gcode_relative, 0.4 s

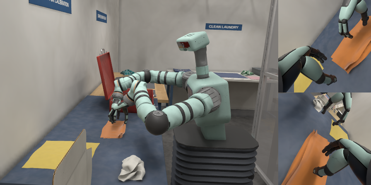R 528 -3 55, -1 1 -100, 25 97 0, 46, tips 13 10 105, 18 69 106, 4 69 105. L 492 150 97, -1 0 -100, -99 12 1, 50, tips 13 -8 105, 18 -70 105, 3 -71 105. Base. Camera 346 1336 528, 4 -97 -23, -100 -5 4

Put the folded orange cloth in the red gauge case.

T1 G91 G1 X1.8 Y12.5 Z-16.4 A0.2 B0.1 C11.9 S42.2
T1 M100 (thumb) -0.1 1.2 0.0
T1 M100 (index) -0.2 -1.5 0.0
T1 M100 (middle) 0.6 -2.6 0.0
T2 G91 G1 X0.1 Y0.4 Z-0.1 A0.0 B0.0 C0.0 S49.5
